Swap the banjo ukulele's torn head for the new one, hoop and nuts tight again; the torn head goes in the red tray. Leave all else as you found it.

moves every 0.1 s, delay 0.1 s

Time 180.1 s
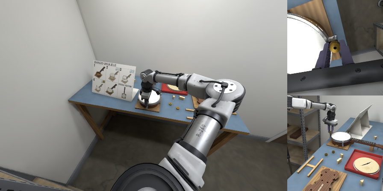C541 R507629374500600500471500404025e564551306

R500500500500499500500
R500500500500495500500
R501500499500475501500
R501501499500452501500e506511499
R502501499500439501500
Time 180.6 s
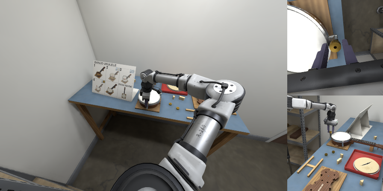C541 R507629373500600500494500400032e564552306

R501500500500437501500e503510501
R500500500499437500500
R499499500499437500500e502511502
R499500500499437501500
R501500501500437501500e503510500
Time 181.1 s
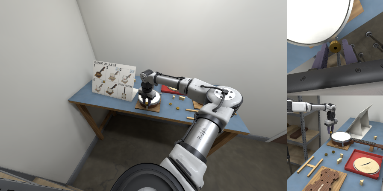C541 R507629373500600500587500451032e566558306

R500500500500437501500
R500500500499437501500e501508501
R500500500499437500500
R500500500500436500500e501507501
R499500500500436501500
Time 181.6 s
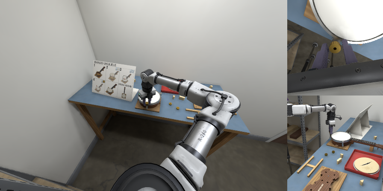C541 R507629373500600500582500557032e568563306

R500500500499437501500e501508501
R500501500499437501500e500505501
R500500500500437500500
R500500500500437500500e501506500
R500500500499437501500
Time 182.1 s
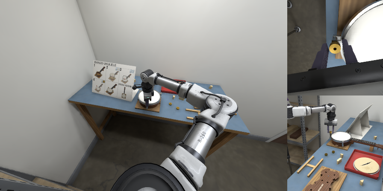C541 R507629373500600500483500599032e568567307

R500500500499437501500e500505501
R500500500500437501500
R500500500500437501500e501505500
R500500500500437501500
R500500501500437501500e500502500
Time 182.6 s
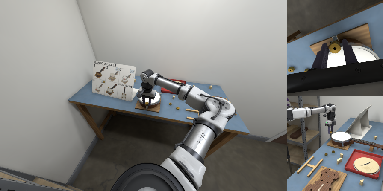C541 R507629373500600500404500528032e569571307

R500500500500441500468
R500500500500461500500
hold
hold
R500500500500504500500
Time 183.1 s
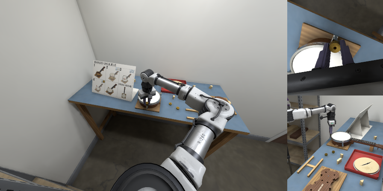C541 R507629374500600501408500461023e569572307

R500500500500525500500e499497501
R500500500500548500500
R500500500500561499500e499493500
R499500500500563499500
R499501500500563499500e499493500
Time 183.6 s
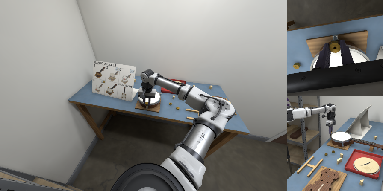C541 R507629374500600500404500527023e569571307

R499501500500563499500
R499501500500563498500e499493500
R499501500500563498500
R499501500500563498500e498493501
R499501500500563499500e498490500
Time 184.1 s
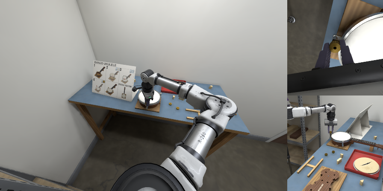C541 R507629373500600500482500598023e569569307

R499501500500563499500
R499501500500563499500e498492500
R499501501501563499500
R499501501501563499500e498491500
R499501501501563499500
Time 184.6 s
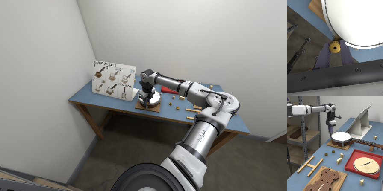C541 R507629373500600500581500559023e568564307

R499501501501564499500e498489499
R499501501501564499500
R500501501501563499500e497489500
R500501501501563499500
R500501501501563498500e496488500
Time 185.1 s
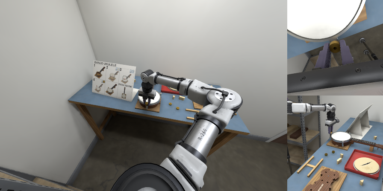C541 R507629373499600500588500452023e567560306

R500501501500563498500
R500501500500563499500e494485500
R500501500500564499500
R501501500500559498500
R501501500500538499500
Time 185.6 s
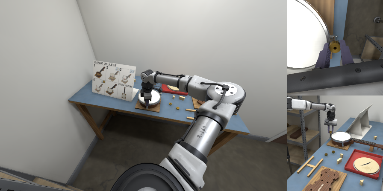C541 R507629374500600500495500400023e565553306

R501501500500516499500
Re498496500
hold
hold
R500501500500499500510
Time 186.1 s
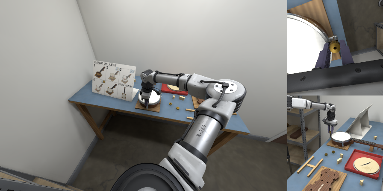C541 R507629374500600500472500404022e564551306

hold
hold
hold
hold
hold
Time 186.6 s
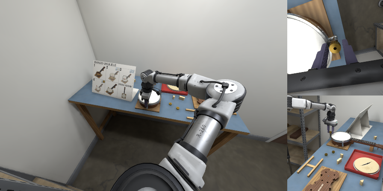C541 R507629373500600500472500404032e564551306

R500500500500496500500
R500500500500475500500
R500500500499452501500e504510501
R500500500499440501500
R500499500499437501500e504512501
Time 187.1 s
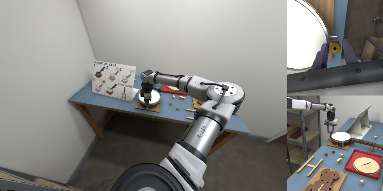C541 R507630373500600500517500401032e565554306

R500500500500437501500
R500500500500437501500e503510500
R500501500500437501500
R500500500499437500500e502510501
R500500500499437500500e501509502
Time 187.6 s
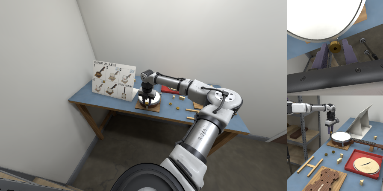C541 R507629373500600500596500472032e567560306

R499500501500437501500e501507501
R500500500500437501500
R500500500499436501500e501508501
R500500500499436500500
R500499500500437500500e500505501
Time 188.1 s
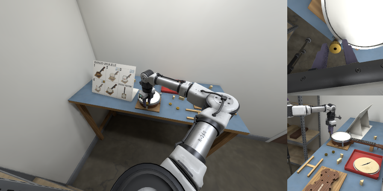C541 R507629373500600500567500575032e568565306

R500500500500437501500
R500500500499437501500e501506500
R500501500499437501500
R500500500500437501500e500505501
R500500500500437501500
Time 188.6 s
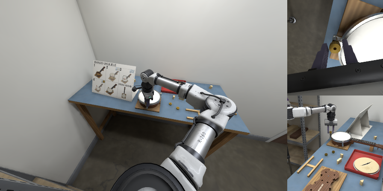C541 R507629373500600500462500592032e568569307

R500500500500437500500e500504501
R500500500500437500500
R500500500500437501500e500502500
R500500500499437501500
R500500500499441501468e500502500
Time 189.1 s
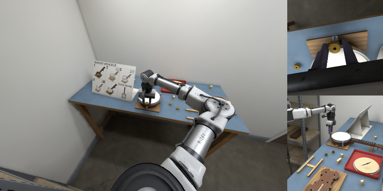C541 R507629373500600500400500506032e569571307

R499500500500461500500
R500500500500484500500
hold
hold
hold
R500500500500504500500
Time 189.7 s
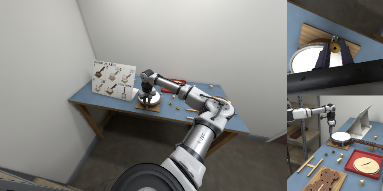C541 R507629373500600500408500461023e569572307

R500500500500525500500
R499500500500548499500e500498500
R499500500501561499500
R499500500501563499500e499492500
R499500500501563499500
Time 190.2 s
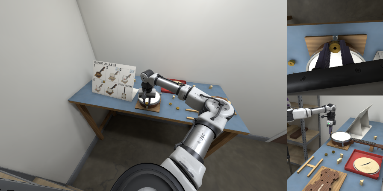C541 R507630373500600500401500516023e569572307

R499500500500563499500e499493500
R499500500500563499500
R499500500500563499500e498493501
R499500500500563499500
R499500500500563499500e498490500
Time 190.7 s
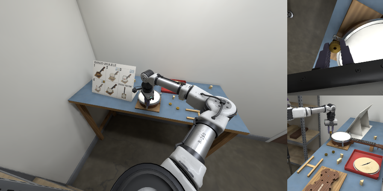C541 R507629373500600500471499596023e569569307

R499500500500563499500
R499500500500564499500e498490500
R499500500500564499500
R499501501500563499500e498491500
R499501501501563499500
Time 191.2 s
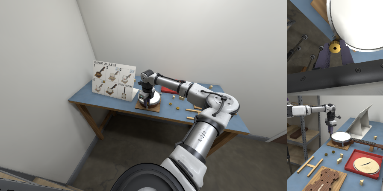C541 R507629373500600500574500567023e568565306

R499501501501563499500e498489499
R499501501501563499500
R500501501500563498500
R500501501500563498500e496490501
R500501500501563498500
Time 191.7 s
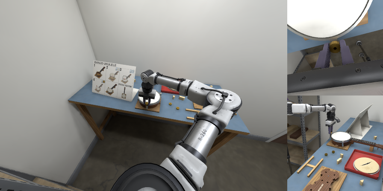C541 R507629373500600500593500462023e567561306

R500501500501564498500e496485499
R500501500500564499500
R500501500500563499500e495487500
R500501500500559499500
R500501500500538499500
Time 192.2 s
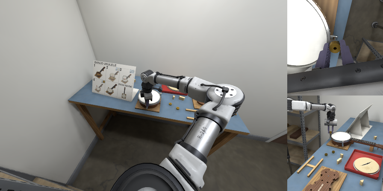C541 R507630374500600500506500400023e565555306

R500501500500516499500
hold
R500501500500500500500
R500501500500499500510
hold
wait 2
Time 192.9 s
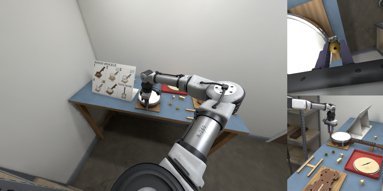C541 R507630374500600500472500404023e565553306

hold
hold
hold
hold
R501499500500496500500e500498499
R501499500500475501500e501502500
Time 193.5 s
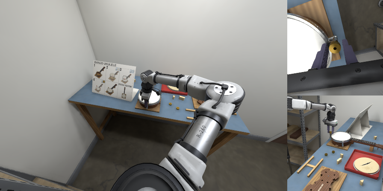C541 R507630373500600500472500404033e565553306

R500500500500452501500
R500500500499439501500e504512501
R500500500499437500500
R500500500500437501500e503511501
R499501500500437501500
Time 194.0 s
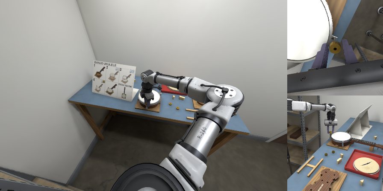C541 R507630373500600500548500412033e566557306

R500500500500437501500e502510501
R500500500499437500500
R500500500499437500500e501508501
R499500500499437501500
R500500500500437501500e501507501
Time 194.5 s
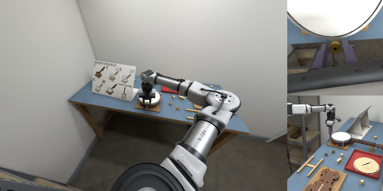C541 R507630373500600500600500505033e567563306

R500500500500437501500
R500500500500436501500e501505500
R500500500499436500500
R500500501499437500500e500505501
R500500500499437501500
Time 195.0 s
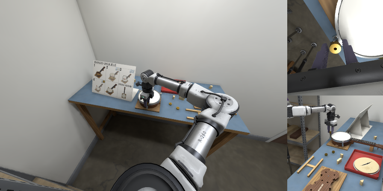C541 R507629373500600500538500592033e568566307

R500500500500437501500e501505500
R500500500500437501500
R500500500500437501500e501506500
R500500500499437501500
R500500500500437500500e500505501
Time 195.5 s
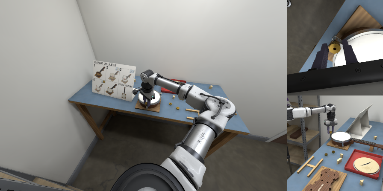C541 R507630373500600500433500575033e569570307

R499500500500437501500e500502500
R500500500500437501500
R501500500499441501467e500503500
R500500500500461500500
hold
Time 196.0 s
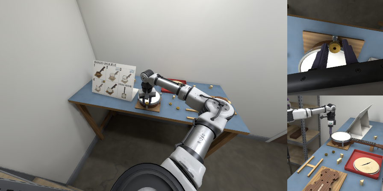C541 R507629373500600500403500474033e569572307

hold
hold
hold
R500500500500504500500
R500500500500525500500
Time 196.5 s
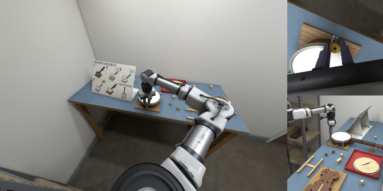C541 R507629373501600501408501461022e569572307

R499500500500548500500e500498500
R499500500500560500500
R499500500500563499500e499493500
R499500500501563499500
R499500500501563499500e499493500
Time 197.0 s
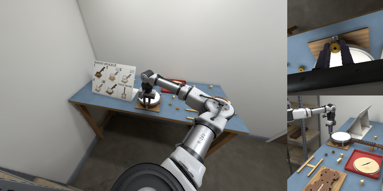C541 R507630373500600500407500537022e569571307

R499500500500563499500
R499500500500563499500e498493501
R499500500500563499500
R499500500500563499500e498490500
R499500500500563499500
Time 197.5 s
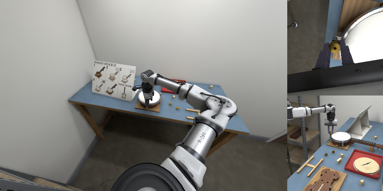C541 R507630373500600500493500600022e569569307

R499500500500563499500e498493501
R499500500501564499500e498493501
R499501501501564499500e498491500
R499501501501563499500
R499501501501563499500e498492500
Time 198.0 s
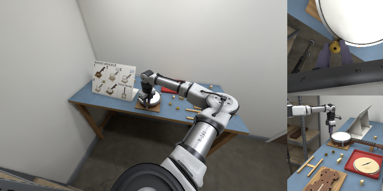C541 R507630373500600500587500549022e568565307

R500501501501563499500e497488500
R500501501501563499500
R500501501501563498500e497490500
R500501501500563498500e496488500
R500501500500564499500
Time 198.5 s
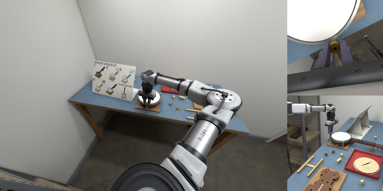C541 R507630373500600500582500443022e567560306

R500501500500564499500e496486499
R500501500500563498500
R500501500500559498500
R500501500500538499500
R500501500500516500500
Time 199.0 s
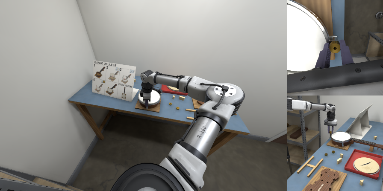C541 R507630374500600500486500401022e565554306

hold
hold
R500501500500499500510
hold
hold
hold
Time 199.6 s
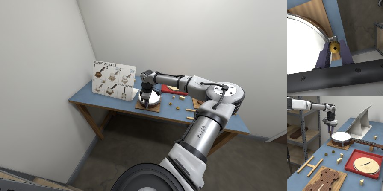C541 R507630374500600500472500404022e565554306

hold
hold
R500499500500496500500e499497500
R500499500500475500500e501500499
R500500500500452501500
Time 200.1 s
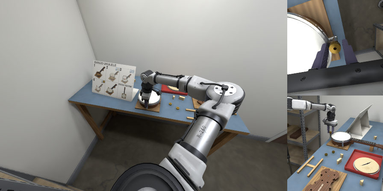C541 R507630373500600500477500403032e565554306

R500501500499439501500e504513501
R501500500499437500500
R500499500500437500500e503511501
R500500500500437501500e503510500
R500500500499437501500
